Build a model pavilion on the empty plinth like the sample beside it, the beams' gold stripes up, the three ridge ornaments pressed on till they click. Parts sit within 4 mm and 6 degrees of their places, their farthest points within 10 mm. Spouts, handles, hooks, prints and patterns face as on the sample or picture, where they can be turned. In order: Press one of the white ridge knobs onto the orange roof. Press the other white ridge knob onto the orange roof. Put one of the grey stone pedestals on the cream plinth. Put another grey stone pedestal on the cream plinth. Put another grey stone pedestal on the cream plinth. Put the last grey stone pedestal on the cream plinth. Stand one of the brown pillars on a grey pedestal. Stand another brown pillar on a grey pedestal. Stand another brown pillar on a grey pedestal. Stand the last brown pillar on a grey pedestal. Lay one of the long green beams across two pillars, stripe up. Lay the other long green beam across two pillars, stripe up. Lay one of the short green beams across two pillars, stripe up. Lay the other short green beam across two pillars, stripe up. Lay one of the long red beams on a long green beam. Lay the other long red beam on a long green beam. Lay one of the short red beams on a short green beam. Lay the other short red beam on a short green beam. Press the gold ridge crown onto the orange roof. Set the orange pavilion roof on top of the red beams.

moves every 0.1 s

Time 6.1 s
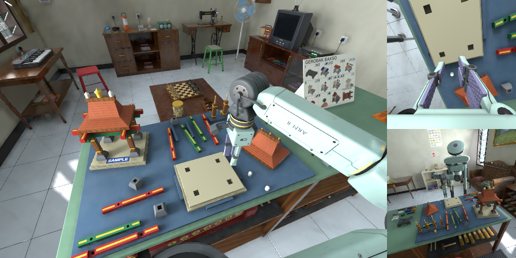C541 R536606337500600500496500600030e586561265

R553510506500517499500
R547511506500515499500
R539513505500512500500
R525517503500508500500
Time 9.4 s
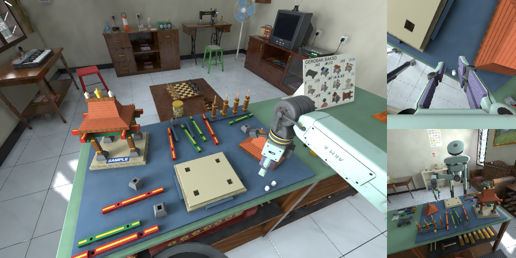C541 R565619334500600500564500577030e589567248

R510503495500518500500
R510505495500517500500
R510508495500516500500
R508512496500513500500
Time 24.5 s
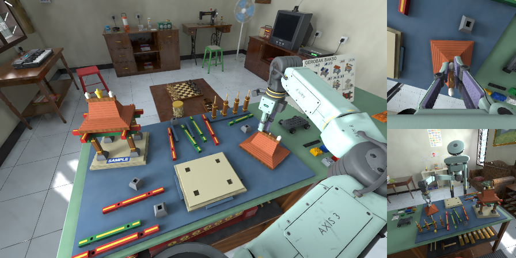C541 R574609379500600501576500565011e577561289

hold
hold
R500507500
R500503500
R500499500
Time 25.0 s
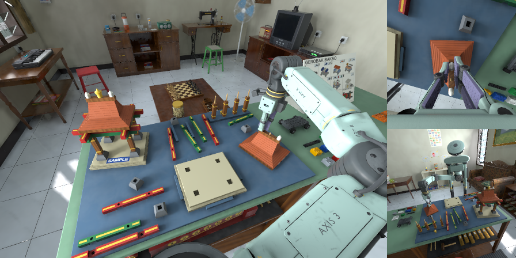C541 R574608378500600500576500565011e577561289

R500496500
R500495500
hold
hold
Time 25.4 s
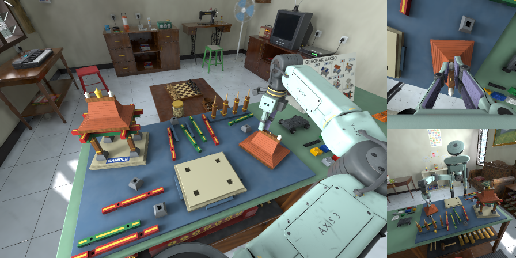C541 R573607378499600500576500565011e577560289

hold
R500502500
R500504500
hold
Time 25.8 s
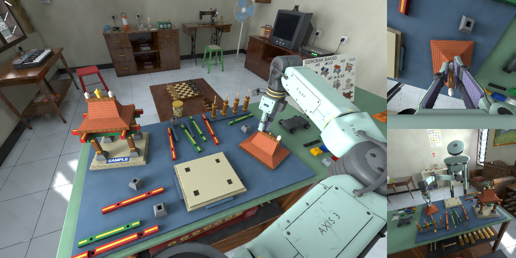C541 R574609378499600500576500565011e577561289

R500501499
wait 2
R500501500
hold
R500501500500500500540
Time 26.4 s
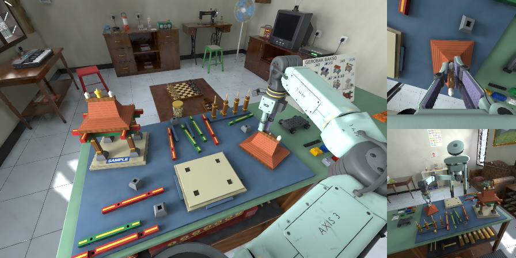C541 R574609378499600500576500565011e577561289

R500501500500500500540
R500500500500500500540
R500499500500500500536
hold
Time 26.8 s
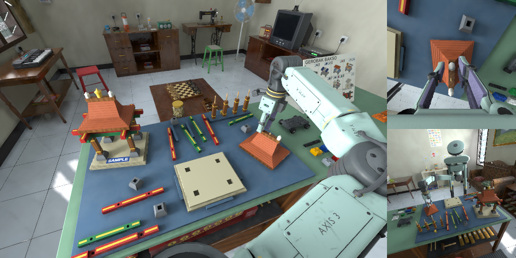C541 R574609378499600500576500565035e577561289

hold
hold
hold
hold
hold
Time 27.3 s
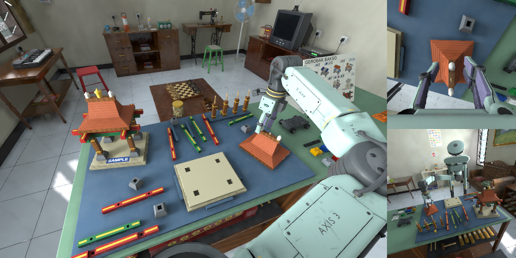C541 R574609378499600500576500565054e577561289

R500495500
R500485500
R499477505500501500500
R497475512500504500500
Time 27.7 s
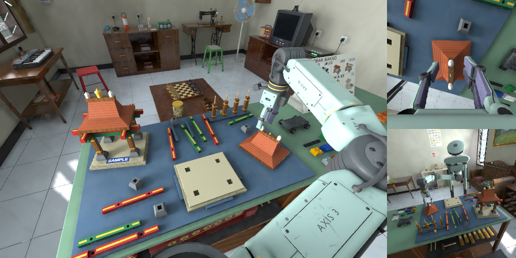C541 R573602380499600500577500564054e576558290

R494484520500506500500
R493498526500508500500
R492515528500508499500
R492531528500508499500
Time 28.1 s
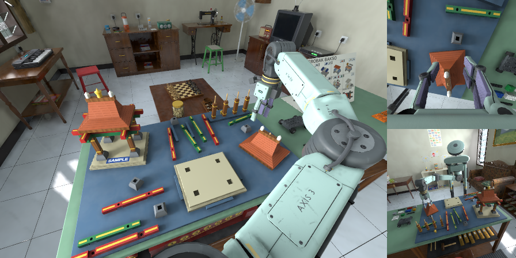C541 R570603390500600500584501555054e569557300

R492539528500508500500
R493542528501508500500
R494537523501507499500
R496530514501504499500
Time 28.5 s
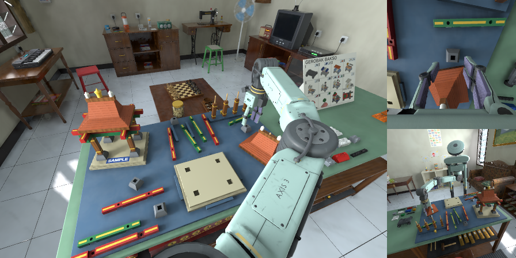C541 R568618400500600499589501546054e562565311

R498520507501502500500
hold
hold
R500500500
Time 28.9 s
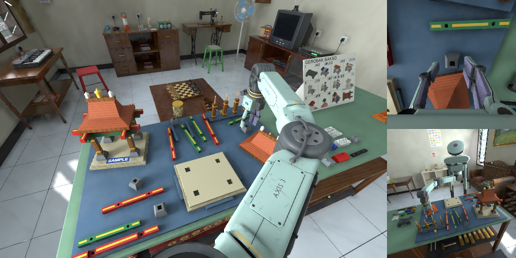C541 R567623402500600500590500544054e561568312

hold
R500505500
R501512500
R501518500
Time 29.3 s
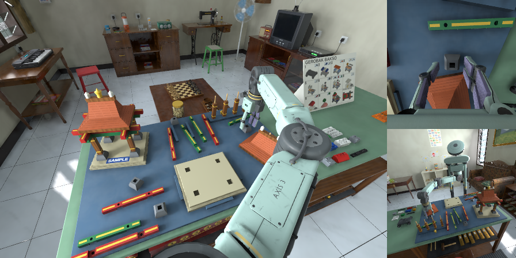C541 R567626402500600500590500544054e561569312

R500518501
R500513501
R500506500500500499500
hold
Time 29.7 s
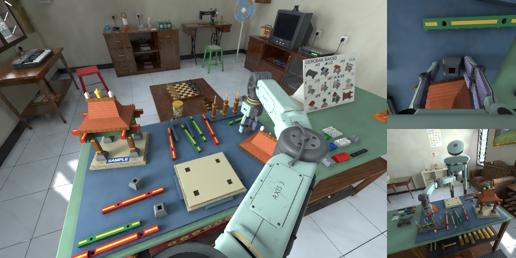C541 R567631402500600500590500545054e561572312

hold
hold
hold
R500500500500500500460
R500500500500500500460
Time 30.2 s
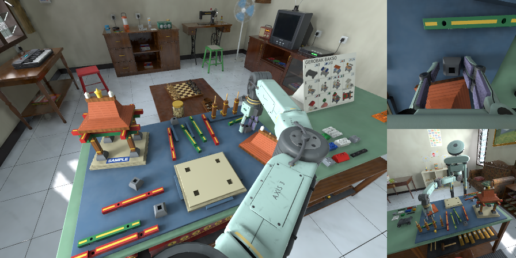C541 R567631402500600500590499545051e562572312

R500500500500500500460
R500500500500500500460
R500500500500500500460
hold
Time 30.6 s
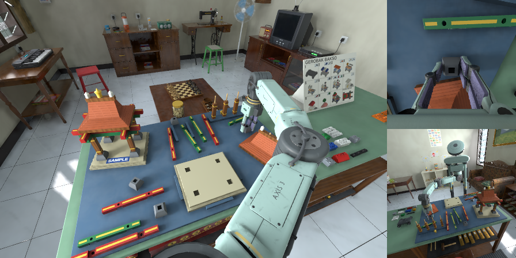C541 R567631402500600500590499545037e562572312

hold
hold
R500498500
R498490497
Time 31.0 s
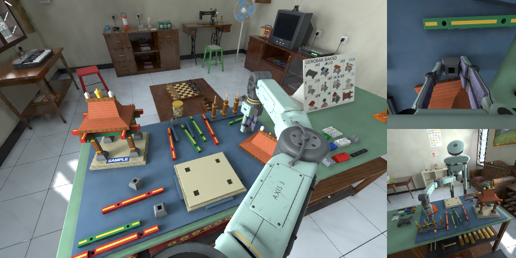C541 R567630402500600500590499545037e561572312

R494482493
R486481483500501500500
R478485472500502501500
R471489464500502501500e525495470
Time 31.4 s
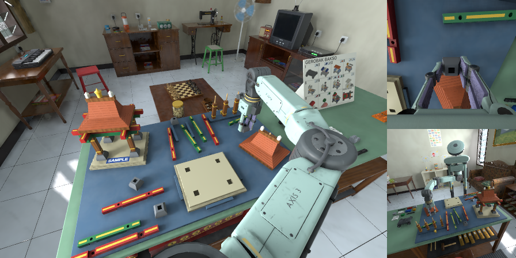C541 R560623393501600501590499543037e567567305

R467491459499503501500
R466492459499503501500
R466492458499503501500
R465492457499503501500
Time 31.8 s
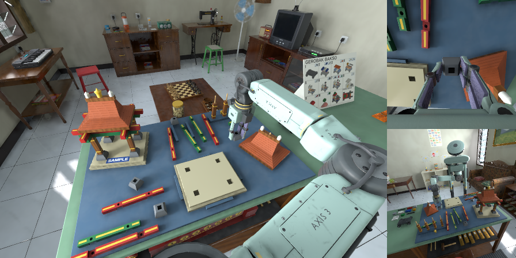C541 R546619375501600501592499539037e576565292

R466492458
R467492459499502501500
R467493459499503501500
R471498465
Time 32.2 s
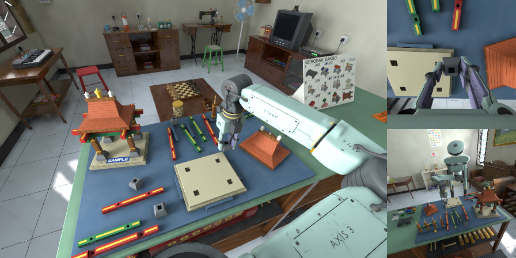C541 R532616358501600501593499536037e580561283

R477505472499502501500
R485514482
R492519490
R497514496
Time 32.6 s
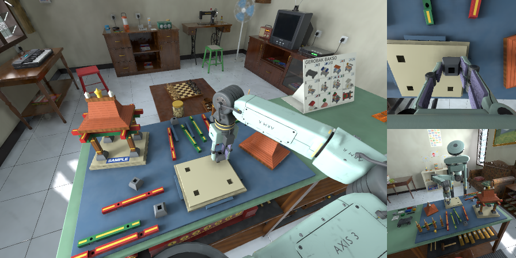C541 R526622351500600500594500534037e582562280

R499505499
hold
hold
R500503501500502500500
R500507502499503500500
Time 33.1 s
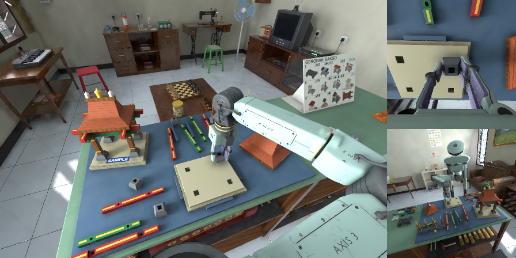C541 R526623351500600500594500533037e582563280

R500509502
R500509501
R500510500
R500512500
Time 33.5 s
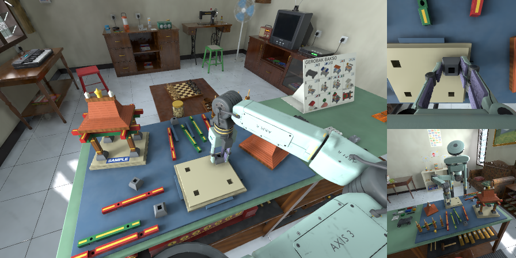C541 R526627352500600500595500532037e582565281

R500510500
R500507500
R500505500
R500503500
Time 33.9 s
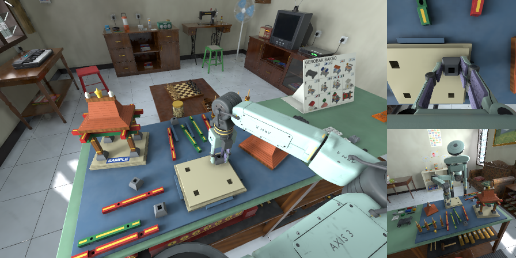C541 R526627352500600500595500532037e582565281

hold
R500502500
hold
hold
R500502500500500501517
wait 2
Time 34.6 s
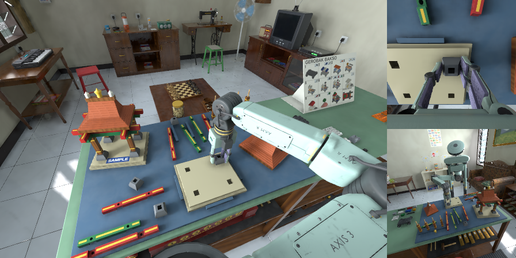C541 R526628352499600500595501532041e582565281

R500501500
hold
hold
R500494500
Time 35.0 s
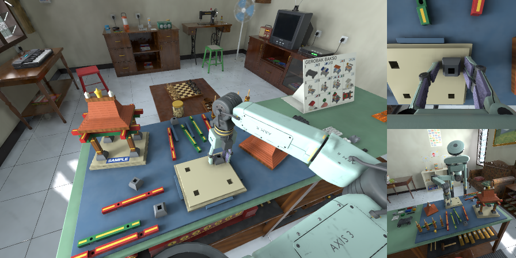C541 R526628352499600500595501532054e582565281

R500483500
R497474498500499500500
R491470493500497499500e497488501
R482476486500494499500
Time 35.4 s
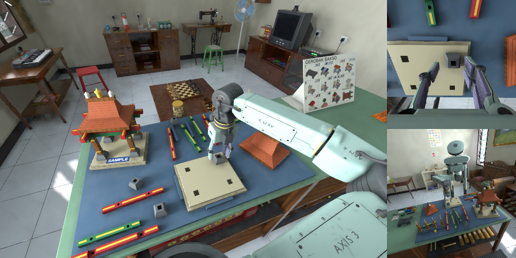C541 R524618351500600500594500534054e581561281

R471488478500490500500
R462497473499487500500
R456500472499486500500
R452501473500485500500
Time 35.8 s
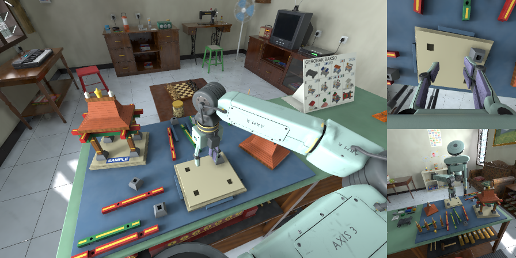C541 R509615340500600500587500549054e579558284

R450501475500485501500
R450501479499485501500
R449501482499485501500
R448501485500485500500
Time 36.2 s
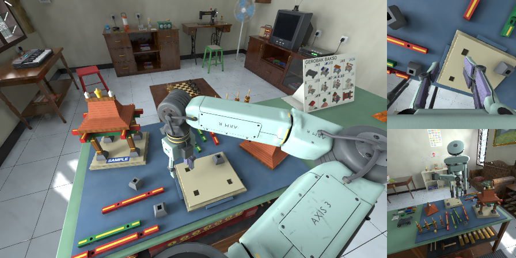C541 R487615331500600500574500568054e571556297

R446501488500485500500
R446501492500486501500
R444501495500485501500
R447502498500486501500e454503537
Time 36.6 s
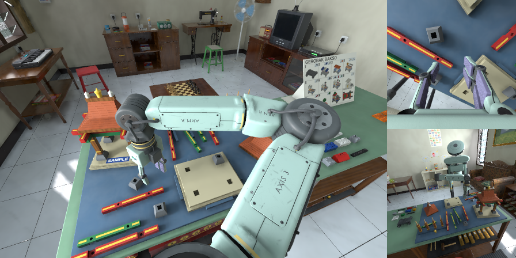C541 R464616327500600500557500582054e553553315

R455506500500488501500e459505529
R467512501500491501500e470506520
R481518501500495500500e482509513
R492517501500498501500e493509506
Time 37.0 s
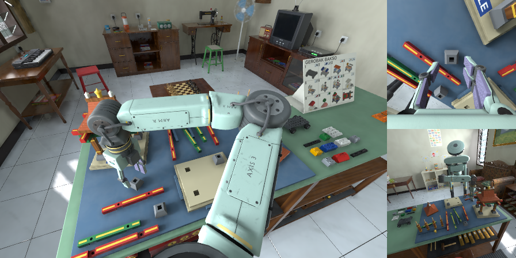C541 R449620327501600500545500589054e539556324

R498509501500499501500e499506502
R500502500e501501500
hold
hold
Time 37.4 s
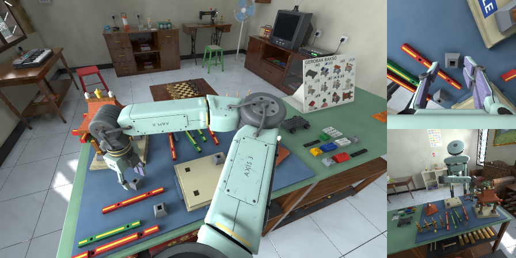C541 R449623327500600500544500590054e539557325

R501508501
R500516501
R500519501
R500516500
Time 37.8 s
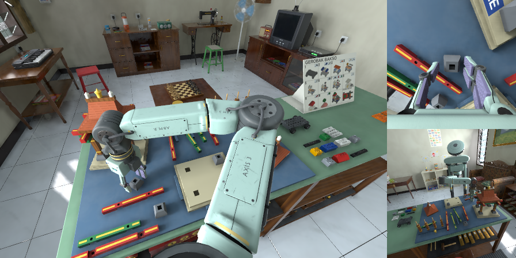C541 R449628327500600500544500590054e539560326

R500508500
R500503500
hold
hold
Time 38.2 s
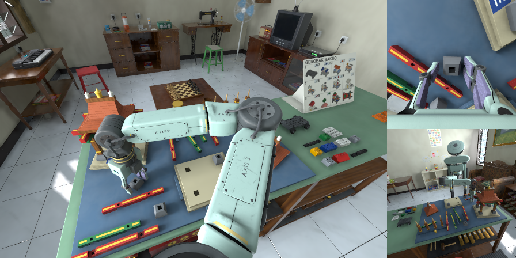C541 R449631327500600500544500590054e539561326

R500500500501500501460
R500500500501500501460
R500499500500500500460
R500500500499500500460
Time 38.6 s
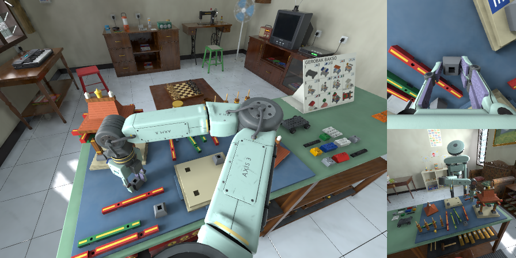C541 R449631327499600500544500590038e539561326

R500500500500500500460
hold
hold
hold
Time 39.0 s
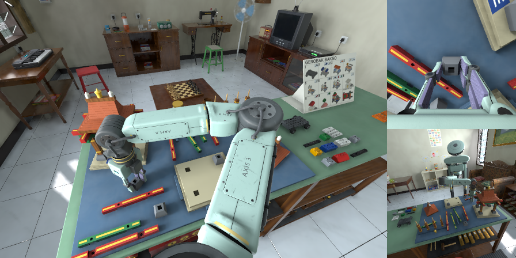C541 R449631327499600501544500590037e539561326

R500498500
R500488500
R501476499
R507470497500503500500
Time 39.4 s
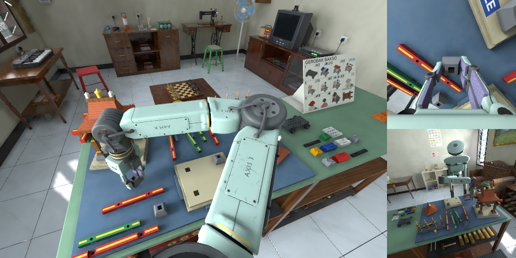C541 R449624327499600501545500589037e540558325

R514470496500507499500
R526480494500511499500
R537491493499515500500
R543498496499518500500
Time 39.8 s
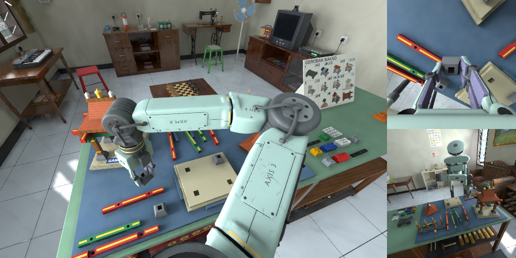C541 R462616325499600501561500580037e550553317

R545499501500519500500
R545499507500520500500e537504466
R543499513500519500500
R542499520500520499500
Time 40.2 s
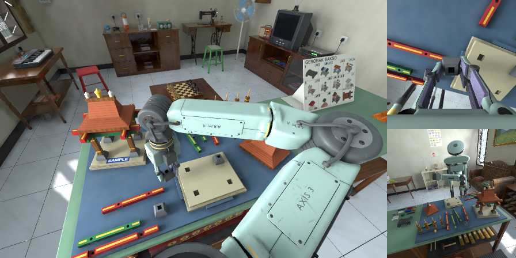C541 R481616328499600501581500559037e566554302

R538500524500519499500
R532503526500518499500
R526507526500515500500
R517514519500510500500
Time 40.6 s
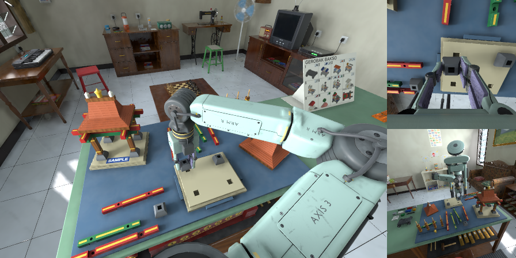C541 R494618339499600500593501537037e572555294

R508519510500505500500
R502513504501502499500
R500505501
R500500500
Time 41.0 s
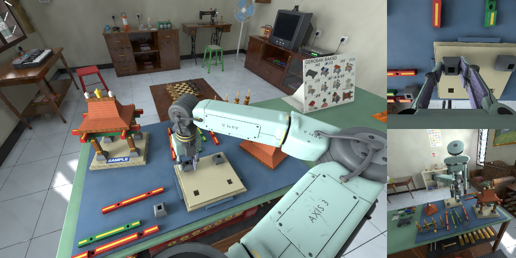C541 R495623341500600501594500534037e573557295

hold
R500500500
R500503500499501500500
R501507501499502500500
R501509501
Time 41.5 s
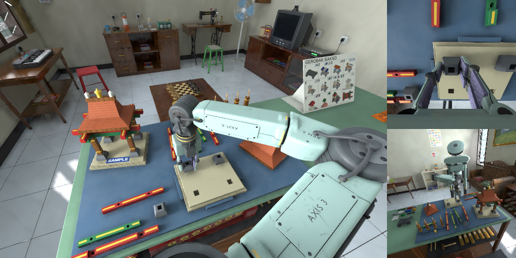C541 R495624341500600500594500533037e573558295

R500509500
R499510500
R500512500
R500510499
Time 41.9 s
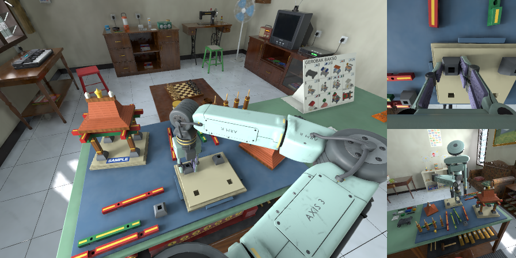C541 R495627341500600500595500533037e573560296

hold
R500505499
R500503499
hold
hold
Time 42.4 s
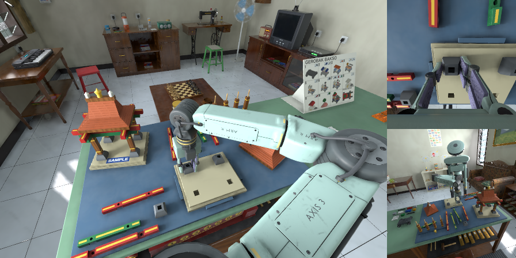C541 R495627341500600500595500533037e573559295

R500503500499500500517
hold
hold
hold
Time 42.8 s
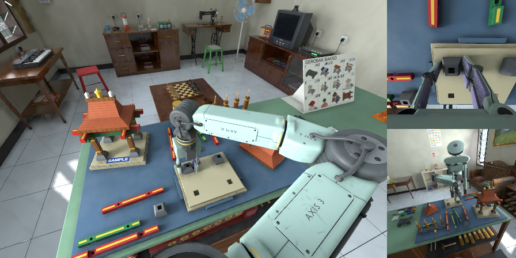C541 R495628341500600500595500533051e573560296

R500500500
hold
R500494500
R500483500
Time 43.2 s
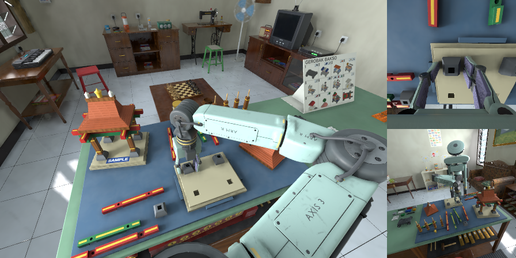C541 R495627341500600499595500533054e573559295

R500475503
R499471508
R496477518500500500500
R492487530
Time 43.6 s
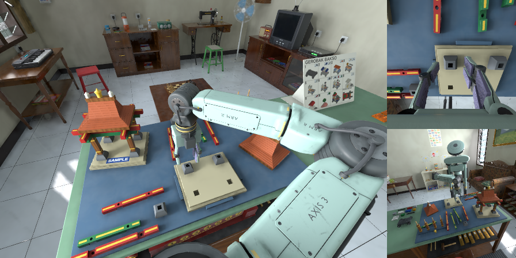C541 R495616345500600500595500532054e571554297

R489496540
R487500548
R487501551
R486501552e471509531
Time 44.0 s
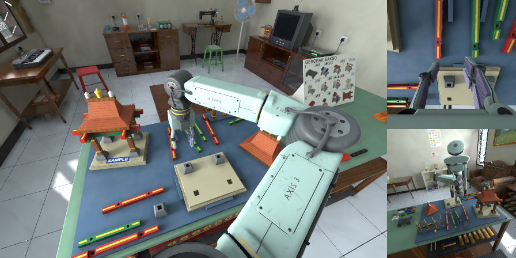C541 R490615364500600499595501532054e560555309

R486501553
R486502552
R487501552
R486501552
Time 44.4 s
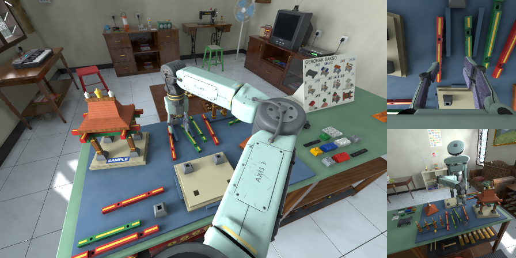C541 R484615387500600498595501533054e545558322

R486501553502500500500
R486502553
R487504550
R489507541
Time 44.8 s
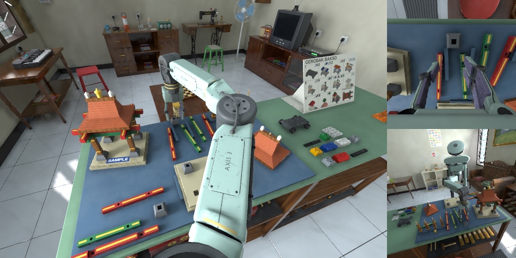C541 R478616409499600499595501533054e524562332

R492512531
R495519518
R499518509
R501510503
